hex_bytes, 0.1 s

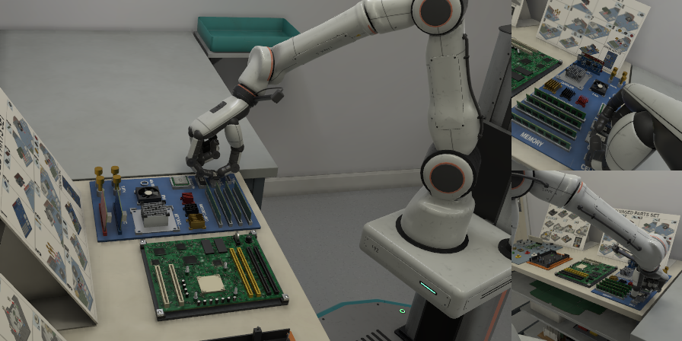R -14 767 1298, 9 97 -24, -95 1 -32, 0, tips 24 51 155, 26 81 157, 9 64 89, -15 61 79, -31 60 72. Base. Camera 791, 5 49 87, 99 -11 0

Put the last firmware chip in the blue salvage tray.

7F97FB82A83D7F1802FFF800800800800800800800800800800800800800800800800800800
